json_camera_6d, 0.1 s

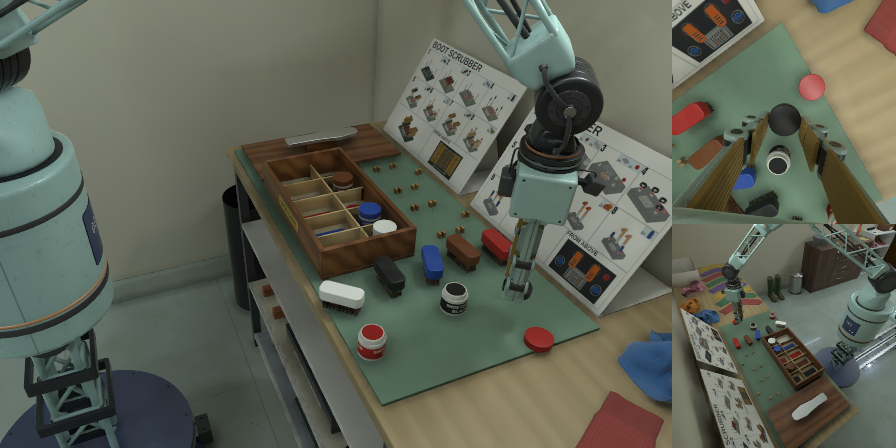R 311 93 964, 0 79 61, -30 58 -75, 49. Base. Camera 1525, 0 -83 -56
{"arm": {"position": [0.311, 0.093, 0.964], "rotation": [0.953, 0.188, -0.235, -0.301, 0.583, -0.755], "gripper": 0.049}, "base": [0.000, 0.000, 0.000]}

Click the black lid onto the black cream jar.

{"arm": {"position": [0.266, 0.080, 0.976], "rotation": [0.980, 0.124, -0.157, -0.200, 0.571, -0.796], "gripper": 0.039}, "base": [0.000, 0.000, 0.000]}
